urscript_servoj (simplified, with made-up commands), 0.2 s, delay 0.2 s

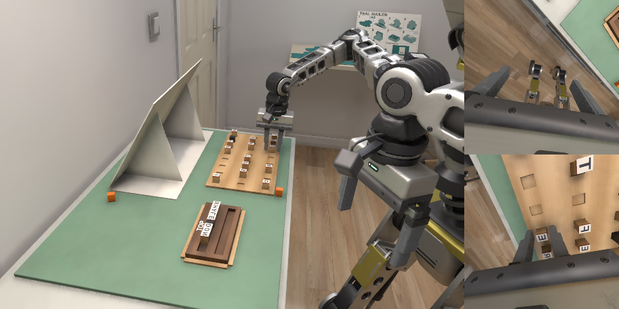R joints 70 111 -88 124 -94 72 -46, 239 -463 39, 0 0 -100, 87 -50 0, 29. L joints 109 40 -86 110 -70 100 -108, 381 135 237, 0 0 -100, 0 -100 0, 110. Torso joints 416. Base. Camera 703 431 570, -30 -82 -49, -95 32 3
right: servoj([1.2177, 1.9295, -1.5444, 2.1569, -1.6414, 1.2503, -0.8071])
right: rq_move(188)
left: servoj([1.9098, 0.6984, -1.5071, 1.9220, -1.2260, 1.7402, -1.8786])
left: rq_move(0)
set_torso([0.416])
set_base([0.000, 0.000, 0.0000])

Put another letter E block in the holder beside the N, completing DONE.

right: servoj([1.2195, 1.9318, -1.5391, 2.1585, -1.6376, 1.2564, -0.8084])
right: rq_move(255)
set_base([0.000, 0.000, -0.0001])
